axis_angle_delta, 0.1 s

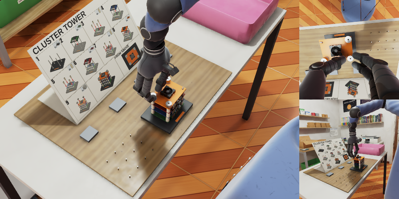R 559 3 146, 0 -1 -100, -19 98 -1, 16, tips 0 -20 176, 15 18 177, -15 19 177. Camera -79 463 1088, 51 -35 -78, -57 -82 0

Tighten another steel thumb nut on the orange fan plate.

position: 0.2 0.1 0.0; rotation: 0.03 0.01 1.00 23.5; gripper: 1.6; thumb: 0.0 0.0 0.0; index: 0.0 0.0 0.1; middle: 0.0 0.0 0.0
